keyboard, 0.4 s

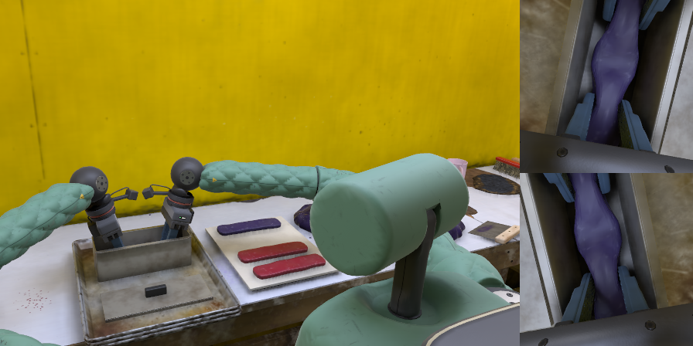R -234 612 1138, -28 95 -13, -41 0 91, 32. L -338 612 1092, 29 95 12, 41 0 -91, 32. Base. Camera 682, 1 33 94, 100 -3 0

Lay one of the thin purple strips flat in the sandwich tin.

R> f14 z10 L> f14 z10
